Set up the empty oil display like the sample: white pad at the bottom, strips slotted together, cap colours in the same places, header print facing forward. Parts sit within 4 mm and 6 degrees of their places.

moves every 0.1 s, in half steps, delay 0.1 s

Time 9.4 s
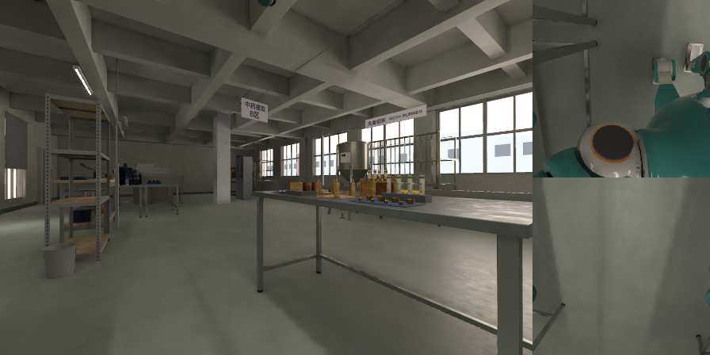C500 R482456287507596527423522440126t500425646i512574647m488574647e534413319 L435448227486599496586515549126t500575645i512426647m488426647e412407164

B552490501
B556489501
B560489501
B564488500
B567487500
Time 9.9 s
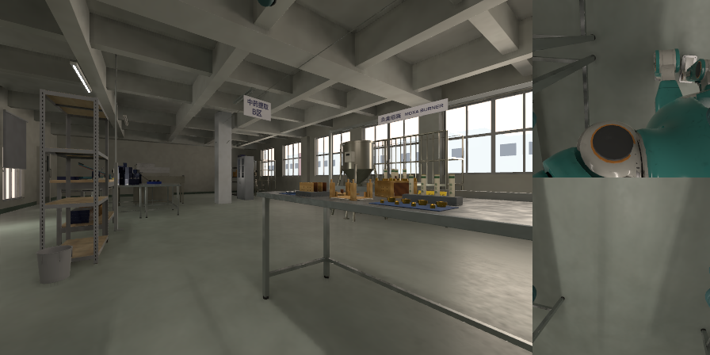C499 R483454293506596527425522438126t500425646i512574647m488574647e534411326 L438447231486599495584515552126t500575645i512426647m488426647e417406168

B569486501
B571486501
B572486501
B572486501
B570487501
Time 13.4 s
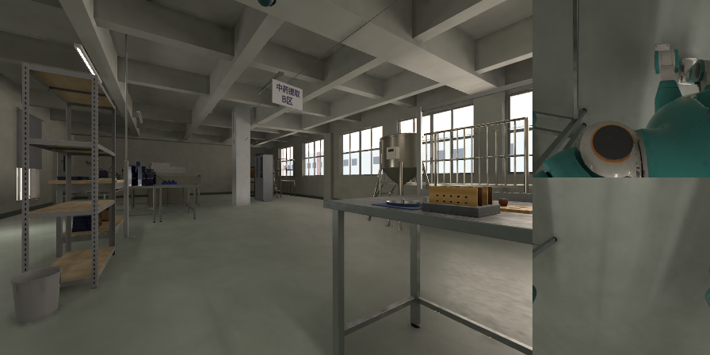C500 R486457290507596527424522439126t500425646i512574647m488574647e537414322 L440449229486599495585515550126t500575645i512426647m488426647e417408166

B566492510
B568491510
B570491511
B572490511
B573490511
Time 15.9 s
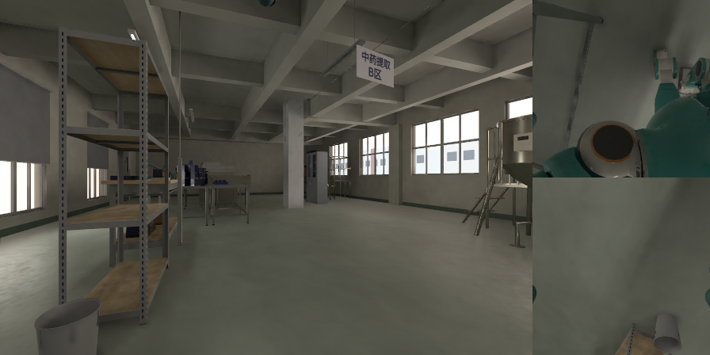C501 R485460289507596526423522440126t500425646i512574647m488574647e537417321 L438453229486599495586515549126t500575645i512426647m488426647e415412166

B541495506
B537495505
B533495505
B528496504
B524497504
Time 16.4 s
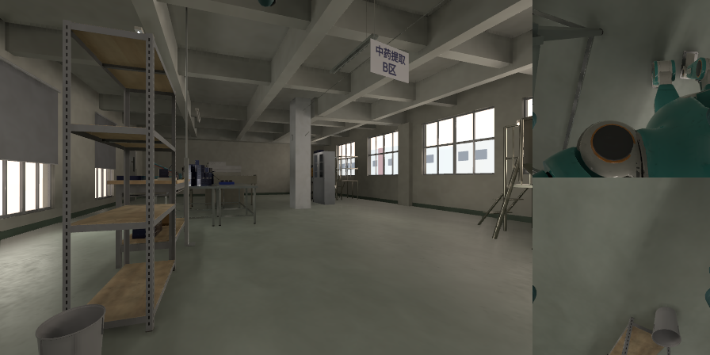C500 R485460290507596526422522441126t500425646i512574647m488574647e537416321 L437452231486599496587515548126t500575645i512426647m488426647e413411168

B519498503
B515498502
B511498501
B506499501
hold
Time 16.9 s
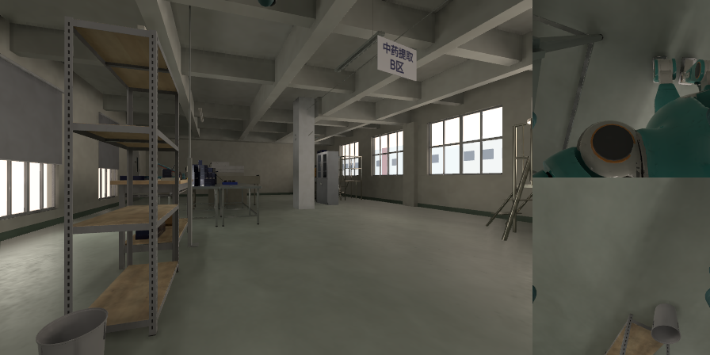C500 R484457292507596526423522441126t500425646i512574647m488574647e536414323 L436450232486599495586515548126t500575645i512426647m488426647e413409170

hold
hold
hold
hold
hold
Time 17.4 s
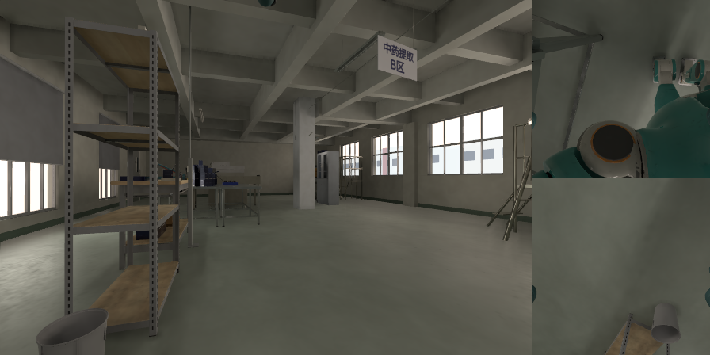C500 R484457292507596526423522441126t500425646i512574647m488574647e536414323 L437450232486599496586515548126t500575645i512426647m488426647e413409169

hold
E505502
E523507
E553515
E588524
E617532
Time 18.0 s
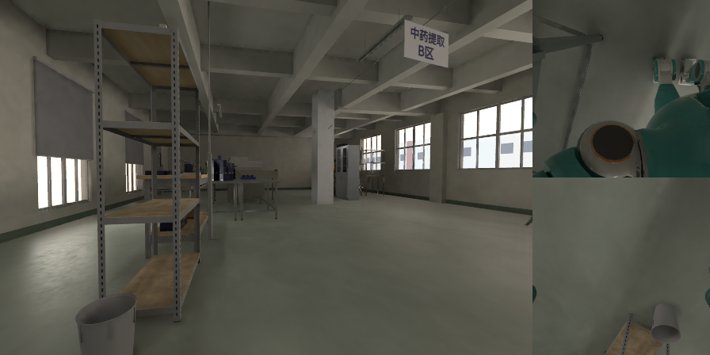C502 R490459291509596526418522447126t500425646i512574647m488574647e544416318 L438451235485599497590515541126t500575645i512426647m488426647e409410175

E637537
E645539
E640538
E622533
E592525
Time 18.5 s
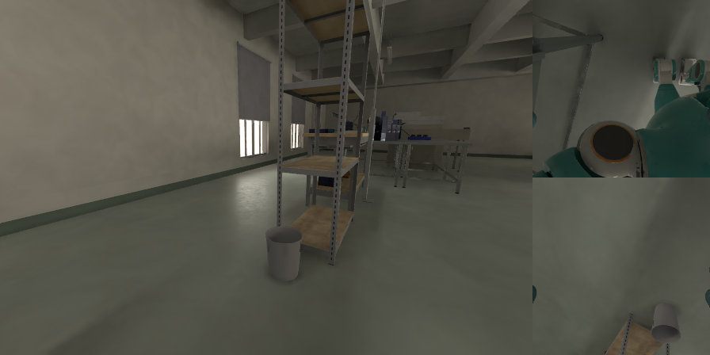C512 R534459278524596514403522513126t500425646i512574647m488574647e593415264 L459451270487599507595515473126t500575645i512426647m488426647e398410242

E555515
hold
hold
hold
hold
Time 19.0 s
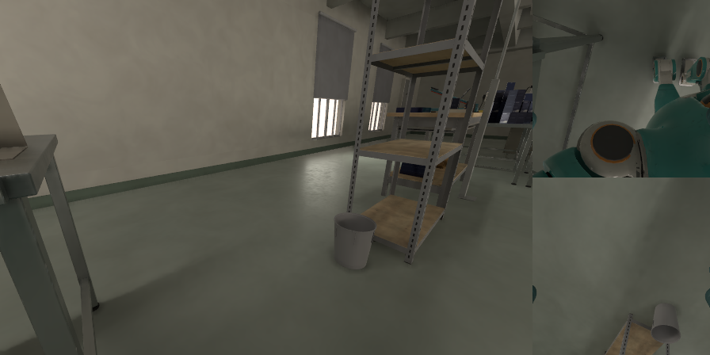C517 R547452266527596506411522540126t500425646i512574647m488574647e600409235 L473445280489599511583515446126t500575645i512426647m488426647e406404271

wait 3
B504499500
B513496501
B523493502
B532490503
B540487503
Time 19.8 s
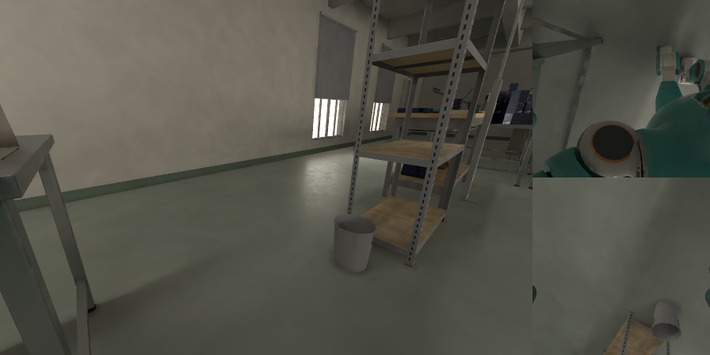C517 R550450268527596506411522541126t500425646i512574647m488574647e601407235 L475442282490599511583515446126t500575645i512426647m488426647e408401273

B547485504
B553484505
B558482505
B563480505
B565480505
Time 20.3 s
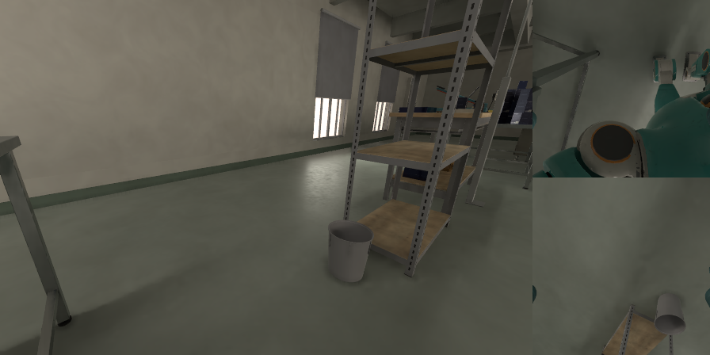C517 R550451268527596506412522541126t500425646i512574647m488574647e599408234 L475444283490599511583515446126t500575645i512426647m488426647e406403272

B566480505
B566480506
B565480506
B562480505
B558482504
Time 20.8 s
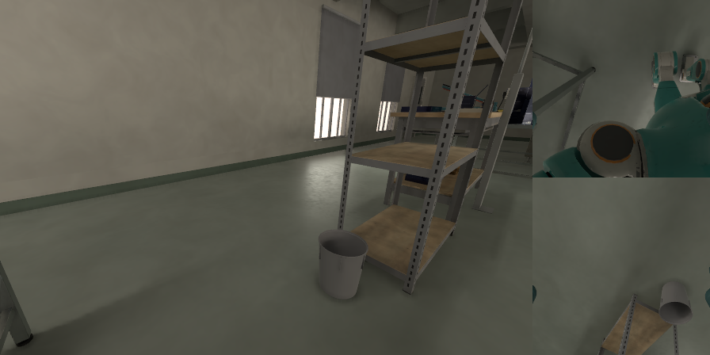C517 R551449270527596506411522540126t500425646i512574647m488574647e600406236 L476442284489599511583515446126t500575645i512426647m488426647e407401273

B553484504
B547486504
B540487504
B531490503
B522493502
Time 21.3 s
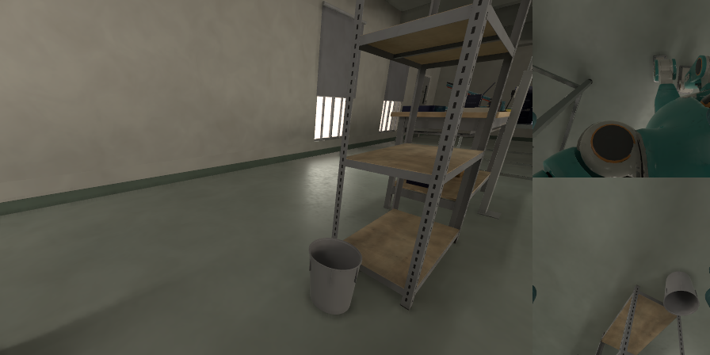C518 R550451270527596506411522541126t500425646i512574647m488574647e601408237 L476444284489599510583515446126t500575645i512426647m488426647e408403275

B513496501
B506499501
B504501503
B508502507
B515504512
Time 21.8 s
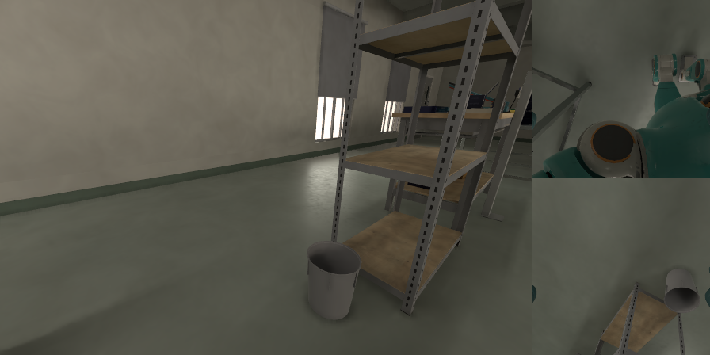C517 R548450264527596506412522541126t500425646i512574647m488574647e600407232 L473442279489599511583515445126t500575645i512426647m488426647e407401271

B522505517
B528507522
B534509526
B539510530
B543512534
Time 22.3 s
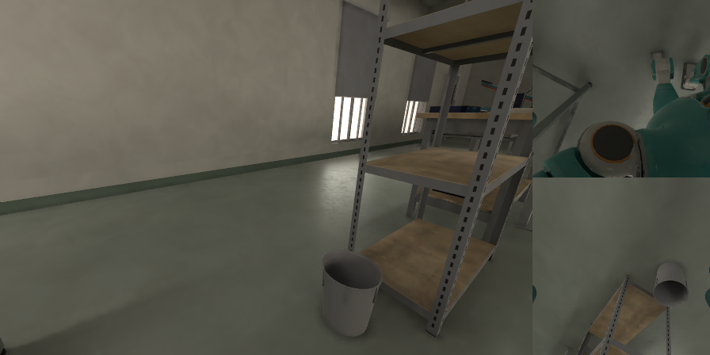C516 R549450273527596507411522539126t500425646i512574647m488574647e601407239 L474443286489599511584515447126t500575645i512426647m488426647e407402276

B547513538
B552514542
B556516545
B559517548
B562518550
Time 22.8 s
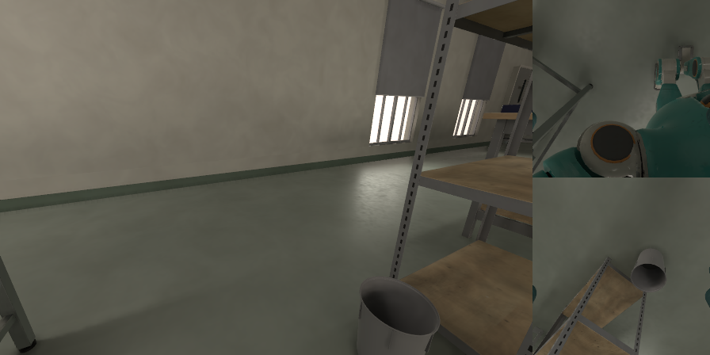C517 R546456273527596506411522540126t500425646i512574647m488574647e598413237 L471449286489599511583515447126t500575645i512426647m488426647e405408276

B565519552
B568520554
B569521556
B571521557
B571521557
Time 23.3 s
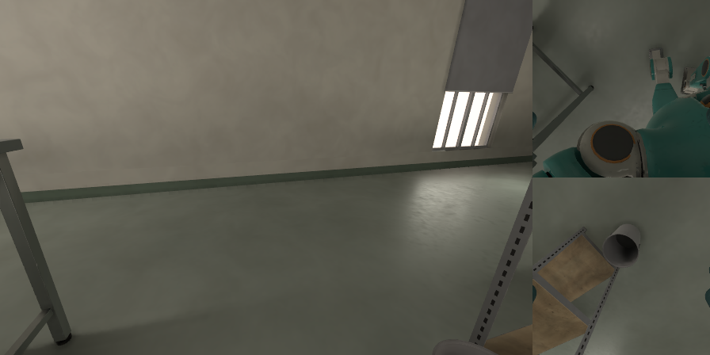C517 R550455269527596507410522538126t500425646i512574647m488574647e602411233 L475447281489599510584515449126t500575645i512426647m488426647e409406269

B571521557
B571521558
B571521557
B570521556
B568520554
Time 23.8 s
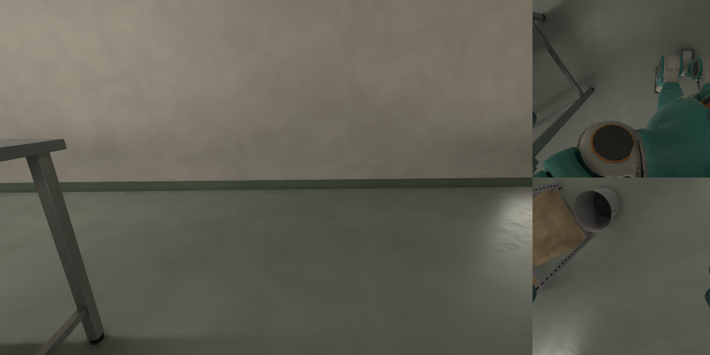C517 R549454269527596506411522539126t500425646i512574647m488574647e601411232 L474447282489599510584515447126t500575645i512426647m488426647e408406271

B566520553
B563519551
B560517549
B557516546
B553515542
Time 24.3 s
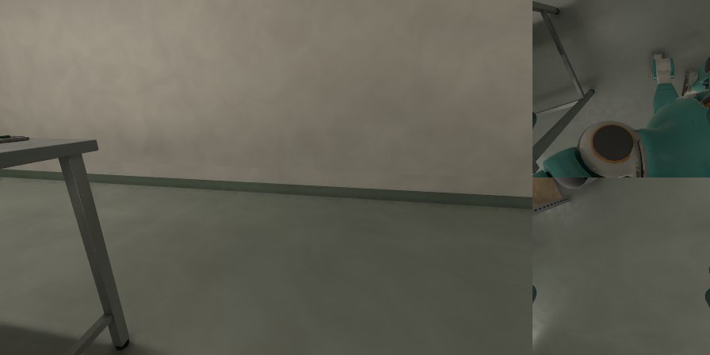C517 R551454275527596506411522540126t500425646i512574647m488574647e603411239 L476446288489599510584515447126t500575645i512426647m488426647e409405277

B549514539
B544512536
B539510532
B534509527
B529508523
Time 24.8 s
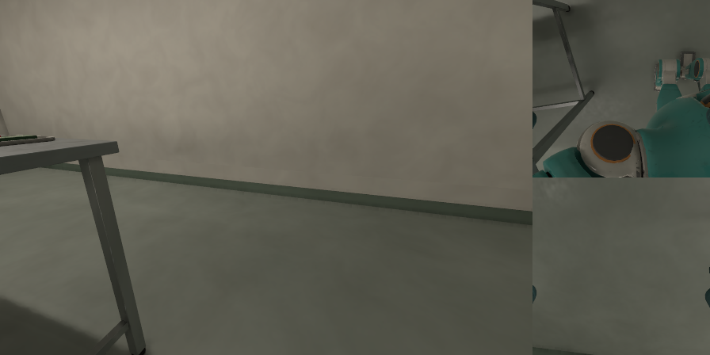C517 R546451268527596506411522541126t500425646i512574647m488574647e597408233 L471444282489599511583515446126t500575645i512426647m488426647e404403273

B523506518
B517504514
B512503509
B506501505
B503500502
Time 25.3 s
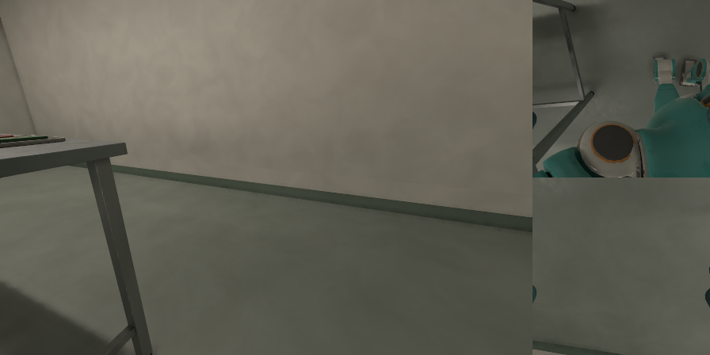C517 R546449267527596506411522540126t500425646i512574647m488574647e598406235 L471442281489599511583515446126t500575645i512426647m488426647e405401272

B505499503
B510498505
B515497508
B520497511
B525496514
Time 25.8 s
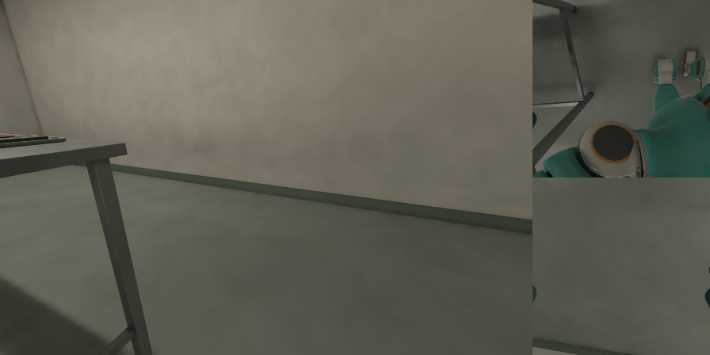C517 R551455266527596506411522541126t500425646i512574647m488574647e602412234 L476448280489599511583515446126t500575645i512426647m488426647e409407272

B530495517
B534494520
B538494522
B542493524
B546492526
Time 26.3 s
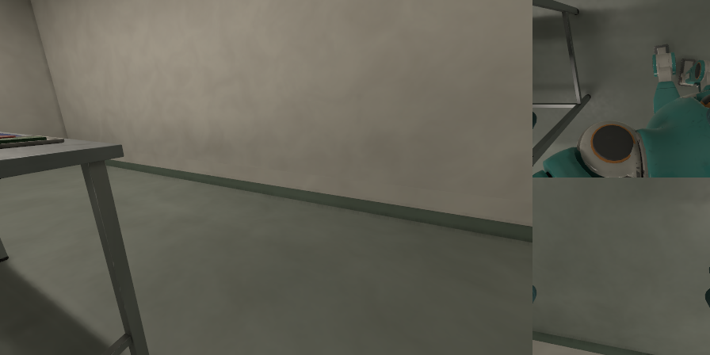C517 R550451269527596506411522540126t500425646i512574647m488574647e601408236 L475444282489599511584515447126t500575645i512426647m488426647e408403272

B550492529
B553491531
B556491533
B560491534
B563490536
